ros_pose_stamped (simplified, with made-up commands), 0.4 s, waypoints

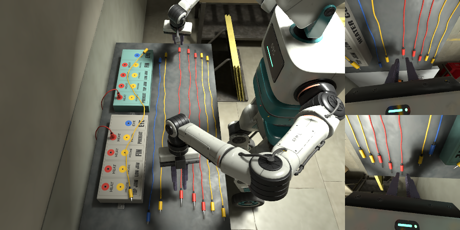R 462 -385 79, -5 -41 -91, 99 -13 0, 22. L 449 374 81, -6 41 -91, -99 -15 -1, 22. Base. Camera 474 661 971, 1 -55 -83, -100 -3 1
right_pose: {position: {x: 0.4620, y: -0.3850, z: 0.0793}, orientation: {x: 0.734, y: 0.645, z: -0.157, w: 0.140}}
right_gripper: {position: 0.0216}
left_pose: {position: {x: 0.4487, y: 0.3741, z: 0.0809}, orientation: {x: -0.741, y: 0.636, z: 0.160, w: 0.143}}
left_gripper: {position: 0.0217}
base: {forward: 0.0000, left: 0.0000, turn_left: 0.000}

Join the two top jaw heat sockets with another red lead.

right_pose: {position: {x: 0.4555, y: -0.3928, z: 0.0180}, orientation: {x: 0.668, y: 0.682, z: -0.209, w: 0.211}}
left_pose: {position: {x: 0.4412, y: 0.3764, z: 0.0180}, orientation: {x: -0.682, y: 0.666, z: 0.214, w: 0.213}}
base: {forward: 0.0001, left: 0.0000, turn_left: 0.000}
